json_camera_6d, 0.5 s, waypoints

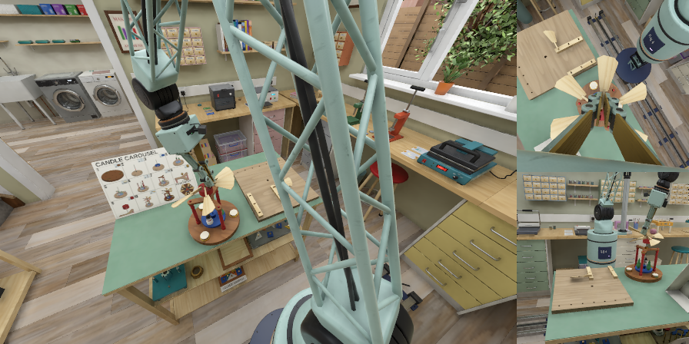R -192 33 674, 26 77 59, -21 64 -74, 5. Base. Camera 758, 0 -76 -65
{"arm": {"position": [-0.192, 0.033, 0.674], "rotation": [0.942, -0.070, -0.328, -0.211, 0.638, -0.741], "gripper": 0.005}, "base": [0.000, 0.000, 0.000]}

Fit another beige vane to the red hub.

{"arm": {"position": [-0.187, 0.039, 0.678], "rotation": [0.971, 0.045, -0.235, -0.209, 0.638, -0.741], "gripper": 0.000}, "base": [0.000, 0.000, 0.000]}
